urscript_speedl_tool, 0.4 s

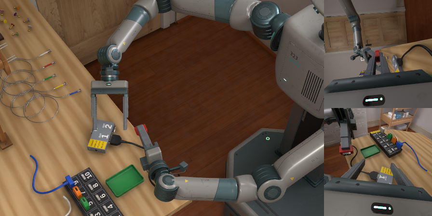R -196 1501 1070, 0 61 -79, -100 4 3, 98. L -81 1474 1031, -34 11 93, 9 99 -9, 14. Camera 1614, 0 79 61, 100 1 0

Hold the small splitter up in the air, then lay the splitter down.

speedl(in_tool([-0.049, 0.084, 0.088, -0.29, -0.17, 0.16]), a=5) # right
rq_move(60) # right
speedl(in_tool([0.000, 0.000, 0.000, 0.00, 0.00, 0.00]), a=5) # left
rq_move(255) # left
